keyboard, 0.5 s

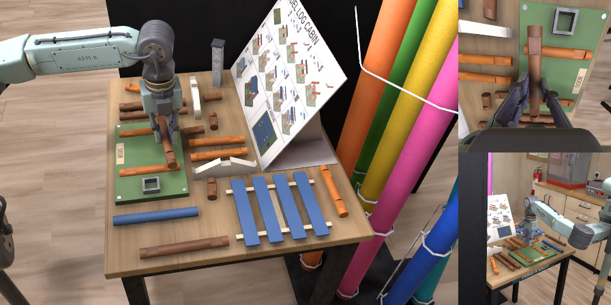R -126 701 714, 0 100 -1, -96 0 -26, 20. Base. Camera 773, 2 73 69, 100 -3 0

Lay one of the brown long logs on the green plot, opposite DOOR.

> a1 f15 w8 e4 x20
